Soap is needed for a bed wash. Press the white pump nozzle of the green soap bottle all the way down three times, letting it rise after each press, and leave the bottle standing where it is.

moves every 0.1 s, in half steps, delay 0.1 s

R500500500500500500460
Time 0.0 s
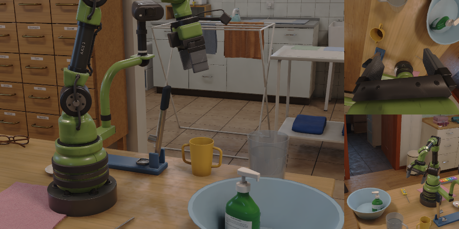C516 R515557548522597493520489403094

R502504494503502497460
R507508485506504492460
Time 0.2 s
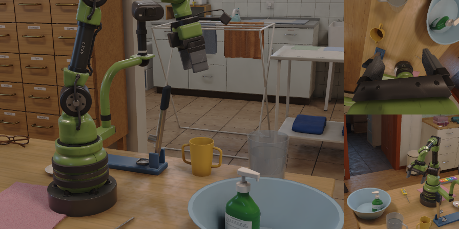C516 R515557548522597493520489403079

R510516472509508486460
R514520462513512482460
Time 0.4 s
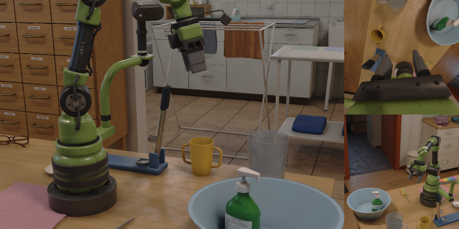C516 R516558547524597495518490402040

R517524454514514478471
R519526453516516474500
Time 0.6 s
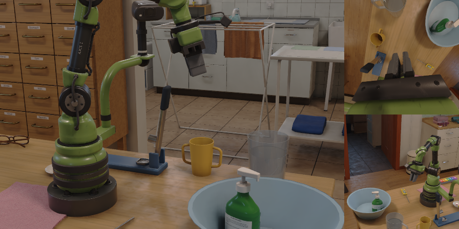C516 R517560544529596498515493401000

R520526451515518473500
R520526451516520472500
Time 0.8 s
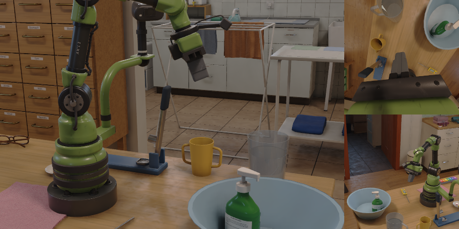C516 R518562541534594500511496401000

R520524451514520470500
R520524451513522469500
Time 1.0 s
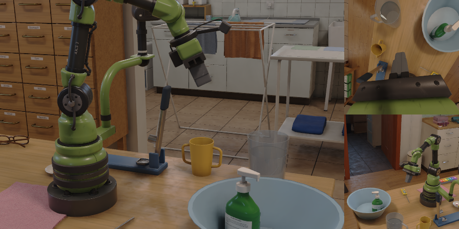C516 R520564536543590503504501400000

R520524449510524469500
R520524449507528470500
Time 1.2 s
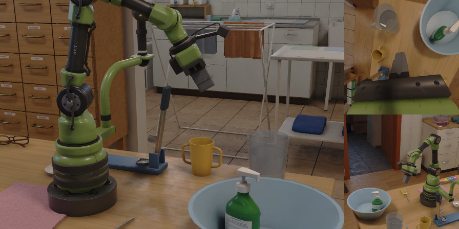C516 R522566532551586504499505400000

R518524447504530470500
R518524447502532470500
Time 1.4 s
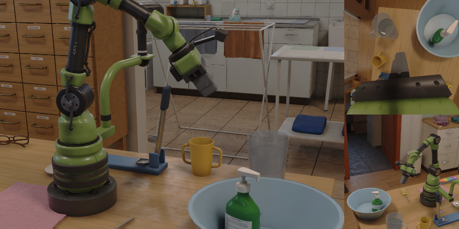C516 R523568528558581501492508401000

R518526444498534475500
R516526443495536478500
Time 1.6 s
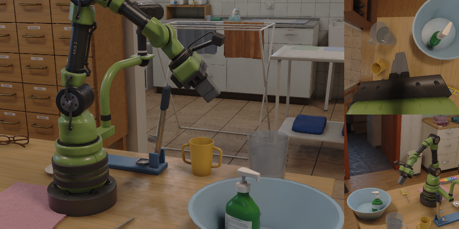C516 R525570524565576497484510402000

R517524446493538481500
R514524446490540484500
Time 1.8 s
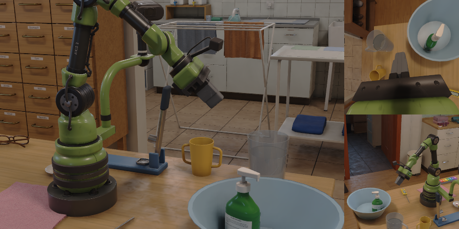C516 R526572519568572489474510404000

R514524446489542488500
R511526444488544493500
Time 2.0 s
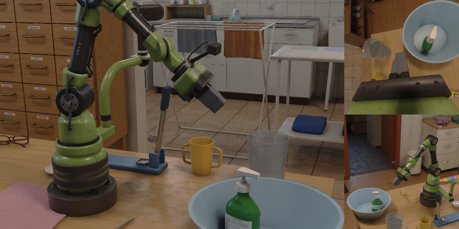C516 R528574515570568480464509407000

R511526444487546494500
R511526444487546497500
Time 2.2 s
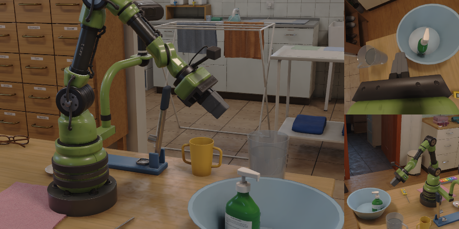C516 R529576510569566469453507412000

R510524448487546500500
R509522452489544501500
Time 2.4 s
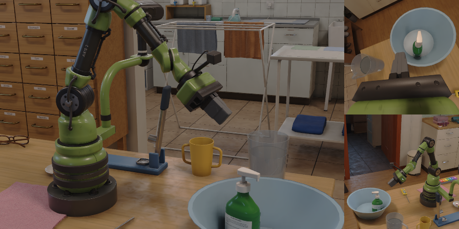C516 R530578506565564458442504418000

R507518461492538501500
R503514471494528500500
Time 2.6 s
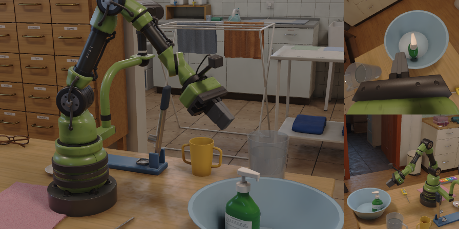C516 R531580502559562448433502426000

R501510483496518502500
R501506490497510500500
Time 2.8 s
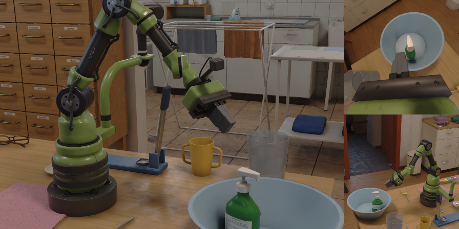C516 R531581500554562443427501431000

hold
hold
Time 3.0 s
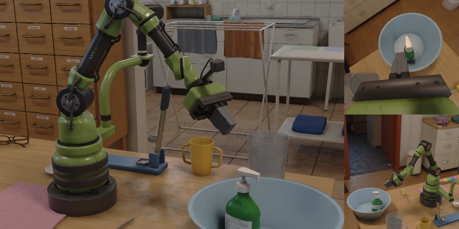C516 R531582499553561441425500433000

hold
hold
R508506481
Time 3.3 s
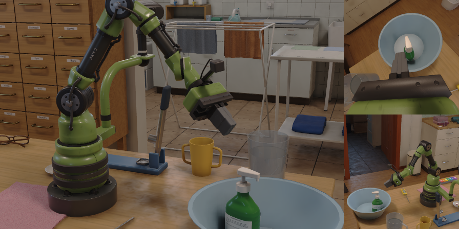C516 R531582499552561441425500434000

R518514460
R529524438
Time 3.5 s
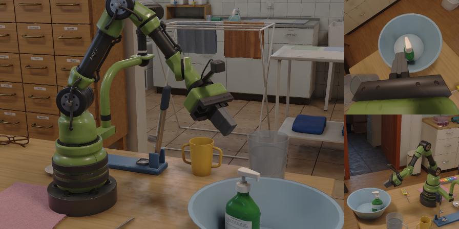C516 R532582497552561441425500434000

R533534426
R531542429
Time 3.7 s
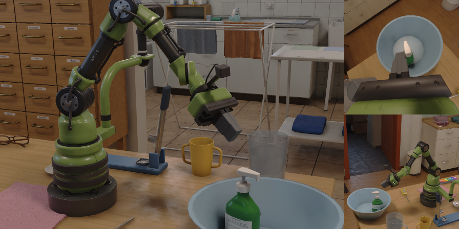C516 R534583494552561441425500434000

R525548440
R518548460
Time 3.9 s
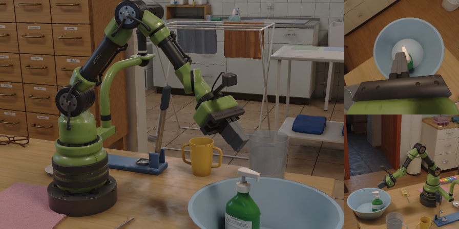C516 R537588486552561441425500434000

R511546475
R505542488
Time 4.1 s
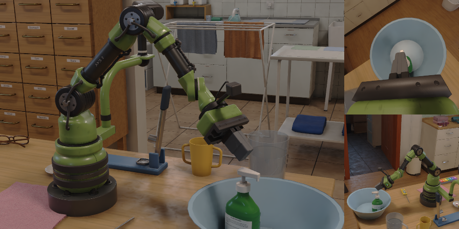C516 R538592483552561441425500434000

R501542496
R500540500
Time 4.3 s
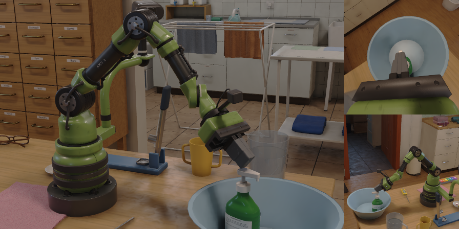C516 R539594482552561441425500434000

R500538500
R499530502
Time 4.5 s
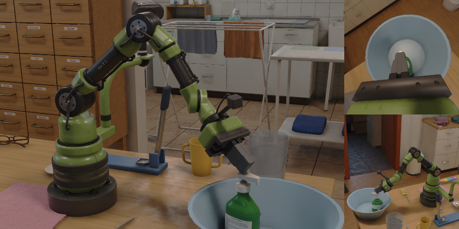C516 R539597482553561440425500434000

R499522502
hold
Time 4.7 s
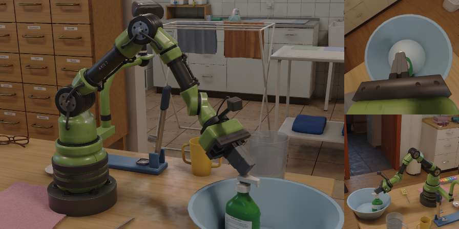C516 R539598482553560440425500434000

hold
R499506502
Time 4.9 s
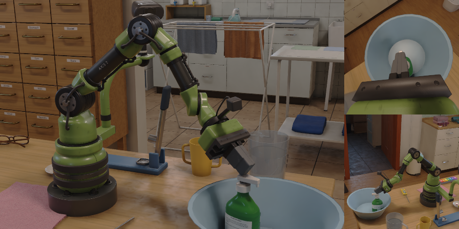C516 R539598482553560440425500434000

R499492502
R500476500
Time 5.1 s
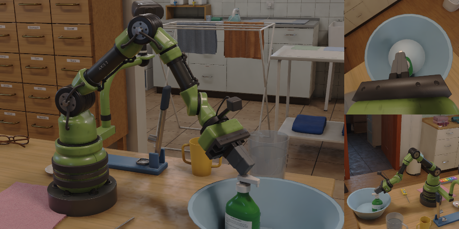C516 R539598482553560440425500434000

R500468500
R500474500
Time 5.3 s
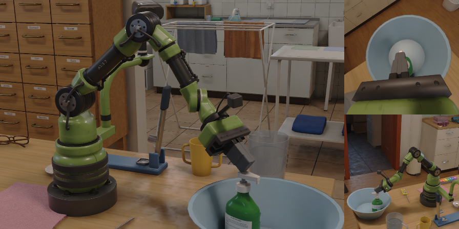C516 R539596482553561441425500434000

R500488500
R500506500
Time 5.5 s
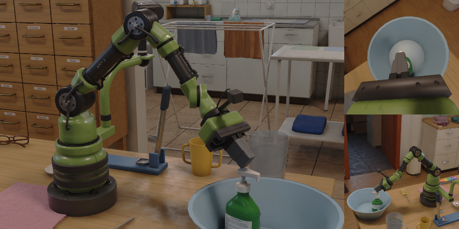C516 R539594482552561441425500434000

R500526500
R500538500
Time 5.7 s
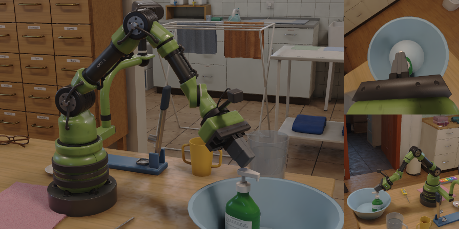C516 R539594482552561441425500434000

R499542502
R499534502
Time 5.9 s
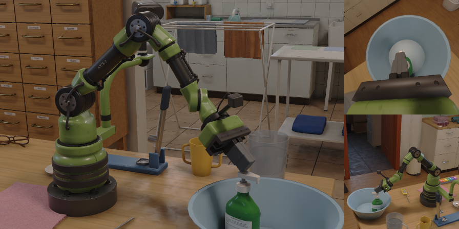C516 R539597482553561441425500434000

R499522502
R496506502
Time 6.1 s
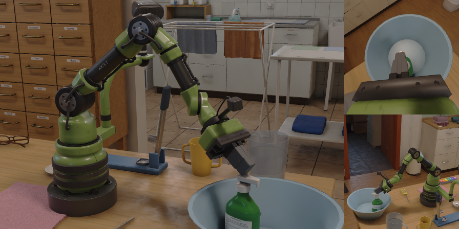C516 R539598482553560440425500434000

R497492500
R498476499
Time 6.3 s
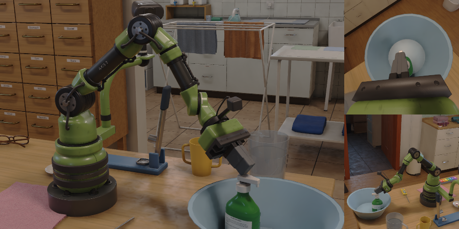C516 R539598482553560440425500434000

R500470500
R500474500
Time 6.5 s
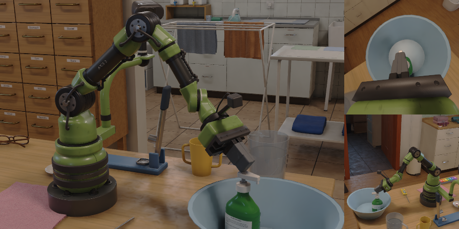C516 R539596482553561441425500434000

R500488500
R500506500
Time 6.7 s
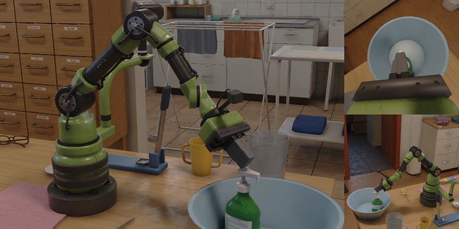C516 R539594482552561441425500434000

R500526500
R500538500
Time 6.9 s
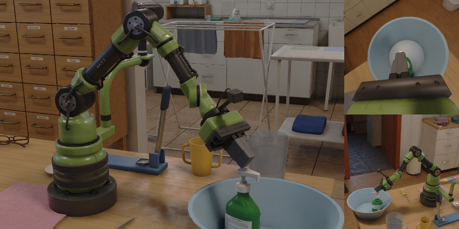C516 R539595482552561441425500434000

R500540500
R499534502
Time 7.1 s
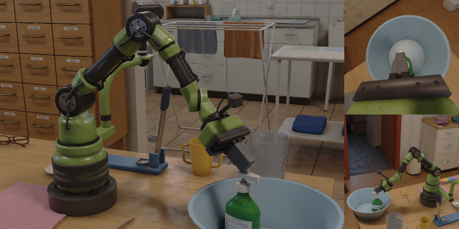C516 R539597482553561441425500434000

hold
hold
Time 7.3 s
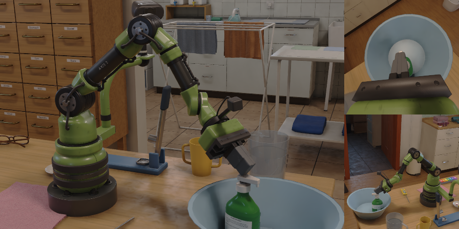C516 R539598482553560440425500434000

hold
hold
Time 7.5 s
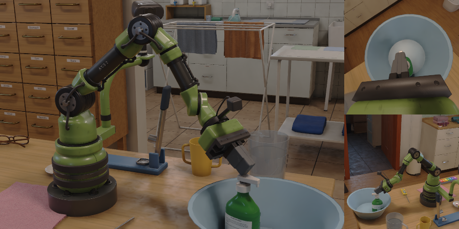C516 R539598482553560440425500434000

R497504500
R497488500
R497462500
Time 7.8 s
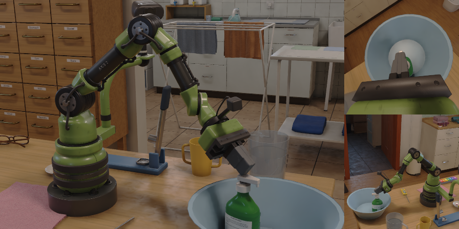C516 R539598482553560440425500433000

R497438503503500503540
R488412514502500501540
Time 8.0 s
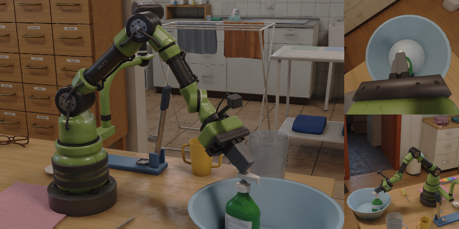C516 R539596482553561441425500434000

R478394526500500500540
R467394540500500500540
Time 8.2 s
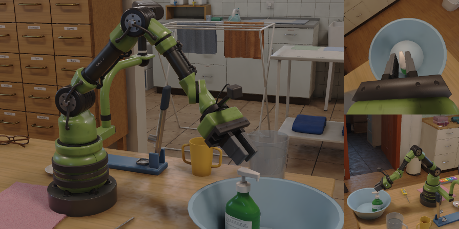C516 R538590483552561441425500434030

R459406546500500500540
R460428545500500500525
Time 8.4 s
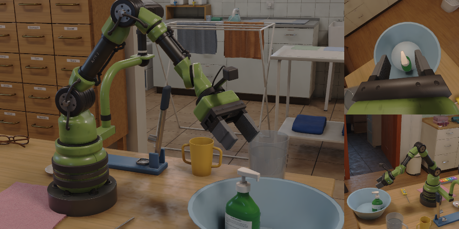C516 R536583485552561441425500434059

R466448537
R479470525
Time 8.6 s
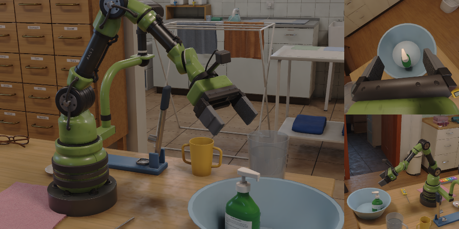C516 R533575488552561441425500434094

hold
R496496505
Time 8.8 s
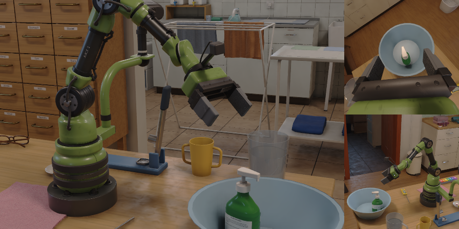C516 R530571492552561441425500434094

hold
hold
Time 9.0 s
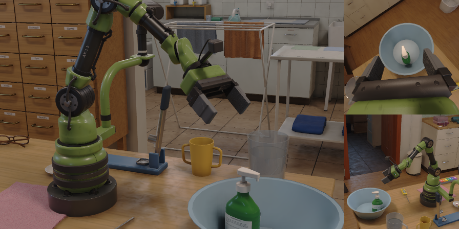C516 R530570492552561441425500434094

hold
hold
